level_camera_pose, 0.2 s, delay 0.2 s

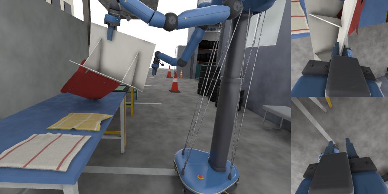R 103 205 1786, -14 98 14, 45 -6 89, 40. L -212 -94 981, -23 94 25, 35 -16 92, 7. Base. Camera 1232, 1 26 97, 100 -3 0
R526551697486598514545494589040 L447476495477594525535484592007 B500500500

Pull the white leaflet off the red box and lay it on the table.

L445476494480594526546485588000
